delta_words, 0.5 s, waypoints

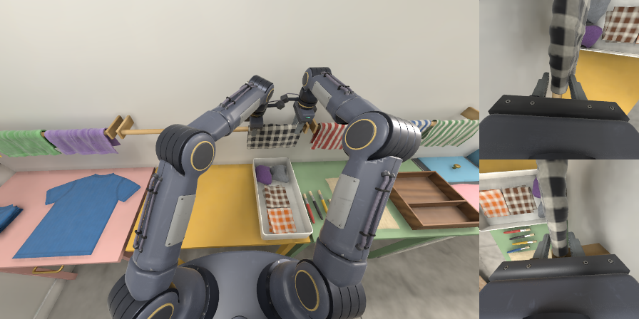R 251 442 577, -1 99 13, -4 -14 99, 36. L 60 442 568, -1 94 34, 4 34 -94, 39. Base. Head -3 49. Camera 803, 0 75 66, 100 0 0

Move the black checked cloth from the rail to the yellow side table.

R right 0 tipaway 0 close 6 L right 0 tipaway 0 close 6 E499500
